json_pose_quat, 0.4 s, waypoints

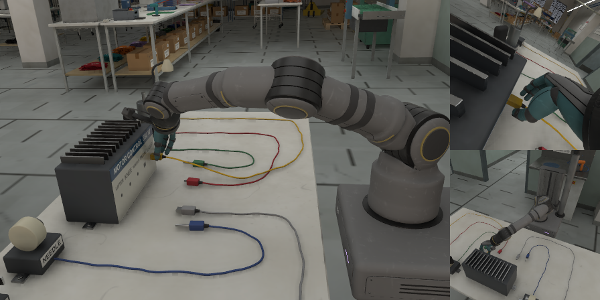R 610 -168 63, 31 -4 -95, -13 -99 0, 29, tips 12 18 104, 17 60 106, 3 59 105. Base. Camera 296 739 477, 15 -90 -40, -99 -14 -4
{"arm": {"position": [0.610, -0.168, 0.063], "rotation": [0.011, 0.985, -0.066, 0.160], "gripper": 0.029, "thumb": [0.012, 0.018, 0.104], "index": [0.017, 0.060, 0.106], "middle": [0.003, 0.059, 0.105]}, "base": [0.000, 0.000, 0.000]}

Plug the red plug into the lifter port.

{"arm": {"position": [0.594, -0.164, 0.079], "rotation": [0.012, 0.985, -0.067, 0.158]}, "base": [0.001, 0.000, 0.000]}
